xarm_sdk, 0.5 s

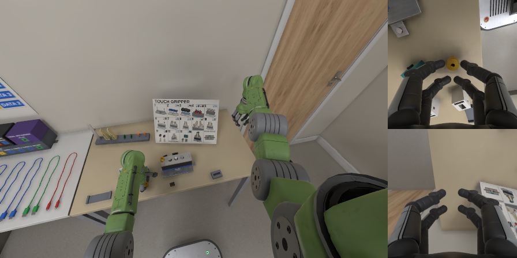R 662 -421 201, 1 -1 -100, -1 100 -1, 22, tips 18 -19 146, 18 19 147, -18 19 146, -18 -19 146. L 481 187 33, 3 9 -100, -96 27 0, 27, tips 19 22 146, 18 -21 147, -18 -9 147, -18 11 147. Base. Camera 112 -18 821, 66 -14 -74, -21 -98 0
right.set_servo_cartesian([662.2, -421.2, 200.6, -179.7, 0.3, -179.6])
right.set_gripper_position(147)
right.move_thumb(18.4, -19.1, 146.5)
right.move_index(18.4, 18.8, 146.7)
right.move_middle(-18.4, 18.7, 146.2)
right.move_ring(-18.4, -18.8, 146.2)
left.set_servo_cartesian([480.7, 186.7, 32.7, -179.9, 5.2, -105.9])
left.set_gripper_position(184)
left.move_thumb(18.5, 22.0, 146.4)
left.move_index(18.4, -21.3, 146.8)
left.move_middle(-18.4, -9.4, 146.9)
left.move_ring(-18.4, 10.6, 146.8)
base.move(0.0, 0.0, 0.0)

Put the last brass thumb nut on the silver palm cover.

right.set_servo_cartesian([662.2, -421.3, 200.6, -179.6, 0.3, -179.6])
right.move_index(18.4, 19.3, 146.6)
right.move_middle(-18.4, 18.8, 146.1)
right.move_ring(-18.4, -18.9, 146.1)
left.set_servo_cartesian([480.7, 186.6, 32.8, -179.9, 5.2, -105.9])
left.set_gripper_position(24)
left.move_thumb(18.5, 12.5, 143.4)
left.move_index(18.4, -7.9, 142.6)
left.move_middle(-18.4, 4.5, 141.2)
left.move_ring(-18.4, -3.5, 141.1)
base.move(-0.1, 0.0, 0.0)
